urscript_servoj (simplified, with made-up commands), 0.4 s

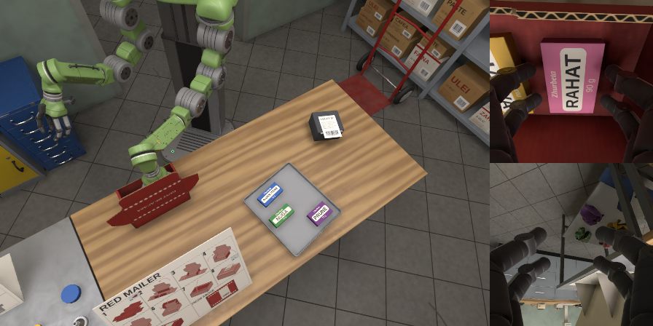R joints 14 -17 80 73 46 -129 -44, 557 -322 980, 51 -14 -85, 25 97 0, 49, tips 19 -33 147, 18 33 146, -18 33 147, -18 -33 146. L joints -8 20 62 27 41 -131 14, 628 147 876, 9 11 -99, -76 65 0, 71, tips 19 42 147, 18 -45 147, -18 -41 147, -18 42 147. Torso joints 625. Base. Camera 991 546 2009, -46 -10 -88, -28 96 4
right: servoj([0.2523, -0.3052, 1.3932, 1.2663, 0.8017, -2.2490, -0.7637])
right: rq_move(155)
right: set_thumb([0.019, -0.033, 0.147])
right: set_index([0.018, 0.033, 0.146])
right: set_middle([-0.018, 0.033, 0.147])
right: set_ring([-0.018, -0.033, 0.146])
left: servoj([-0.1457, 0.3456, 1.0775, 0.4721, 0.7145, -2.2930, 0.2374])
left: rq_move(112)
left: set_thumb([0.019, 0.042, 0.147])
left: set_index([0.018, -0.045, 0.147])
left: set_middle([-0.018, -0.041, 0.147])
left: set_ring([-0.018, 0.042, 0.147])
set_torso([0.625])
set_base([0.000, 0.000, 0.0000])

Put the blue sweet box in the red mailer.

right: servoj([0.2522, -0.3064, 1.3941, 1.2672, 0.8021, -2.2497, -0.7632])
left: servoj([-0.1469, 0.4387, 1.2381, 0.3230, 0.8384, -2.4778, 0.3381])
left: rq_move(119)
left: set_thumb([0.019, 0.040, 0.147])
left: set_index([0.018, -0.043, 0.147])
left: set_middle([-0.018, -0.040, 0.147])
left: set_ring([-0.018, 0.040, 0.147])
set_base([0.000, 0.000, -0.0001])
